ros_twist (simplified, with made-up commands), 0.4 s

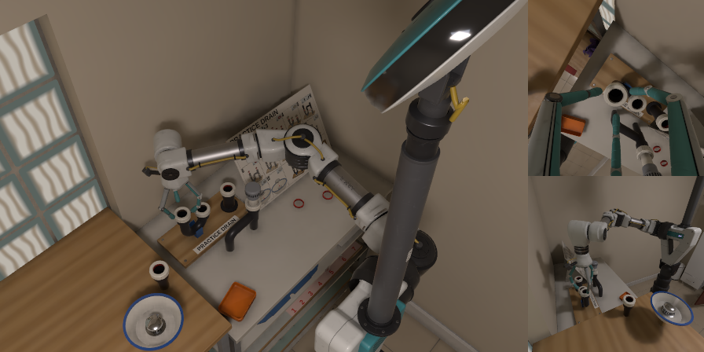R 709 -17 200, 0 -1 -100, 11 -99 1, 61, tips 0 -37 199, 32 19 199, -31 19 199. Base. Camera -142 495 1522, 44 -46 -77, -72 -69 0

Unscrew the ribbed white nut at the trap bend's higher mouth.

twist: {linear: {x: 0.002, y: 0.000, z: -0.054}, angular: {x: 0.00, y: 0.00, z: 0.00}}
gripper: {position: 0.062}
thumb: {thumb_x: 0.000, thumb_y: 0.000, thumb_z: 0.000}
index: {index_x: 0.000, index_y: 0.000, index_z: 0.000}
middle: {middle_x: 0.000, middle_y: 0.000, middle_z: 0.000}
cmd_vel: {linear: {x: 0.000, y: 0.000}, angular: {z: 0.000}}
